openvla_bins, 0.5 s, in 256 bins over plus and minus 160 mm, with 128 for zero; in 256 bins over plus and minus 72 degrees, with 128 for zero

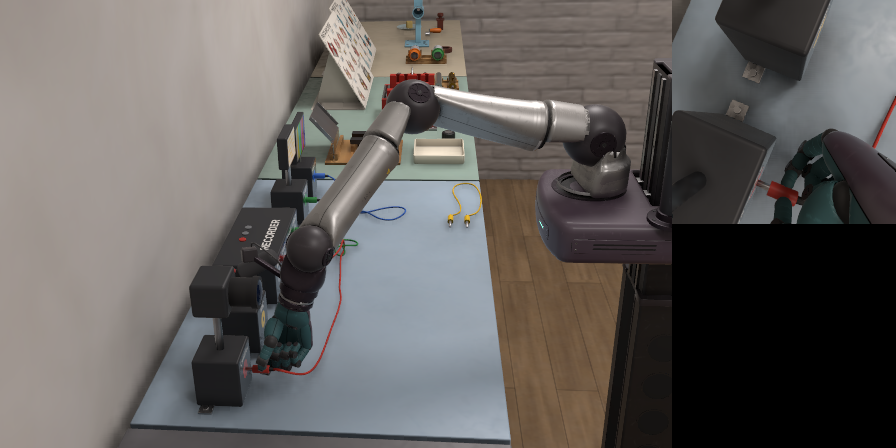R -127 257 1401, -40 86 -31, 11 38 92, 1, tips 17 35 105, 19 57 107, 7 45 62, -10 43 56, -22 42 51. Base. Camera 864, -4 -90 -42

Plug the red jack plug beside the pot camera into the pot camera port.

127 129 129 128 128 128 0 128 125 130 128 131 130 128 128 128 128 128 128 128 128 128 128 128 128
